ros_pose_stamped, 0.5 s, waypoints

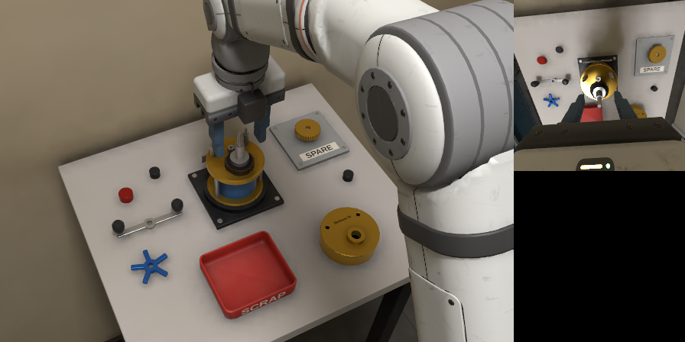R 615 -29 133, 0 0 -100, 2 -100 0, 55. Camera 92 220 763, 56 -30 -77, -44 -90 3
pose: {position: {x: 0.6154, y: -0.0294, z: 0.1326}, orientation: {x: 1.000, y: 0.011, z: 0.000, w: 0.001}}
gripper: {position: 0.0547}

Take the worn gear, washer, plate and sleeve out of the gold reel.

pose: {position: {x: 0.6148, y: -0.0292, z: 0.0916}, orientation: {x: 1.000, y: 0.011, z: 0.001, w: 0.001}}
gripper: {position: 0.0147}
